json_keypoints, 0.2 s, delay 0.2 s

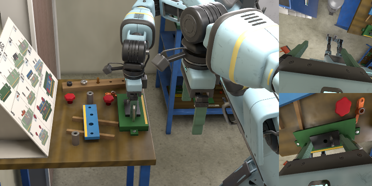R 372 -212 36, 0 0 -100, 1 -100 0, 88. L 285 230 335, 0 0 -100, 0 -100 0, 110. Base. Camera 486 960 876, -10 -83 -56, -100 9 5
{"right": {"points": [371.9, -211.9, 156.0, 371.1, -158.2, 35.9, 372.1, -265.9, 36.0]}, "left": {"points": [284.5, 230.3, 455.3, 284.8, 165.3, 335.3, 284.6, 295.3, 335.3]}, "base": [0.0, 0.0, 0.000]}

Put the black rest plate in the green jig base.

{"right": {"points": [372.6, -212.2, 142.7, 372.0, -163.6, 22.6, 372.9, -261.1, 22.7]}, "left": {"points": [284.5, 230.1, 455.2, 284.8, 165.1, 335.2, 284.5, 295.1, 335.2]}}
